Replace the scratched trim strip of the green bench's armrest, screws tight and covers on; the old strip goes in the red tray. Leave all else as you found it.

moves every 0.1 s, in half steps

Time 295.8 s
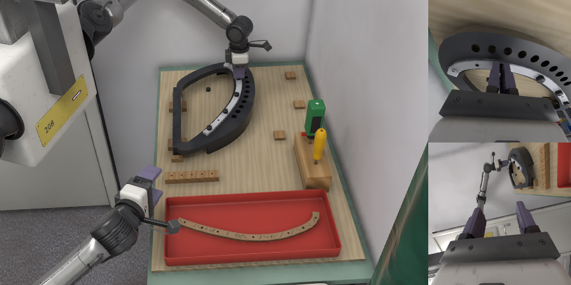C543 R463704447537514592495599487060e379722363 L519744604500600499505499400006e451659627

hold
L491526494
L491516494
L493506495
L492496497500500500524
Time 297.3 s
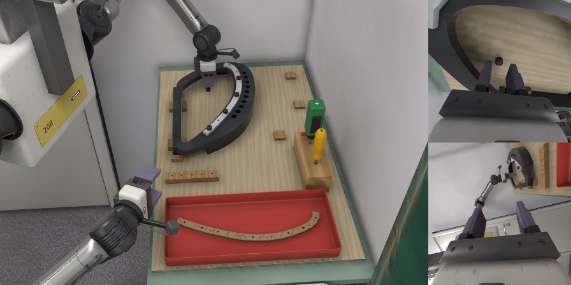C543 R463704446537514592495599487060e379721363 L492753606500600500505500400029e440648630

hold
hold
L500514498
L498528498
L498534500
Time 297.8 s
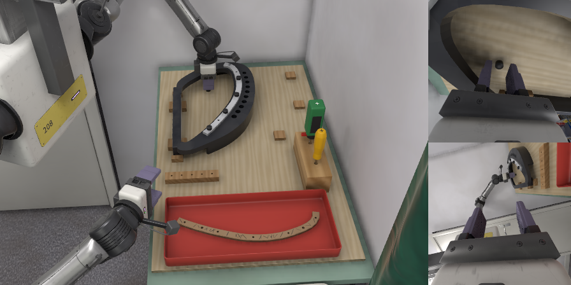C543 R463704446537514592495599487060e379721363 L492757606500600500505500400029e442650630

L498532502
L500520502
hold
L500500500
L500500500500500500470
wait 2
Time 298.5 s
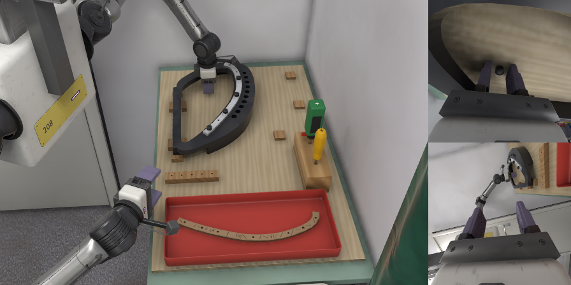C543 R463704446537514592495599487060e379721363 L492761607500600500505500400029e444653630

hold
hold
hold
hold
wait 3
L500476500
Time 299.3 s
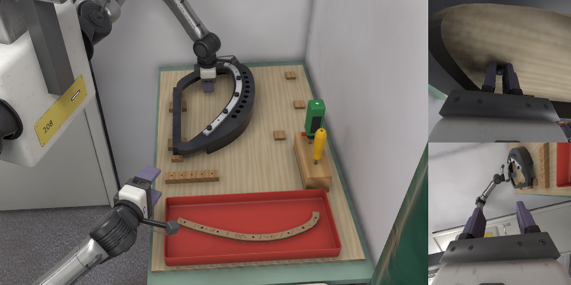C543 R463704446537514592495599487060e379721363 L492761606500600500505500400016e444653630

L500450500
L500426502
L503416507
L520426524
L542444540
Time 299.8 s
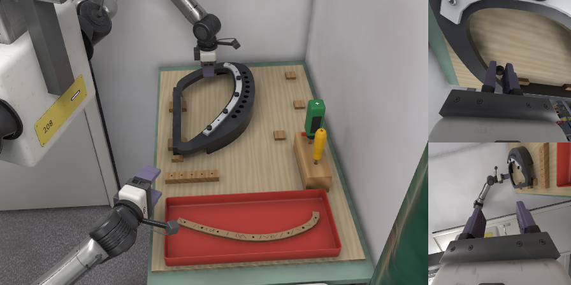C543 R463704446537514592495599487060e379721363 L494743609500600500505500400016e436643631

L560466555
L567486562
L565496560
L556500550
L535510530
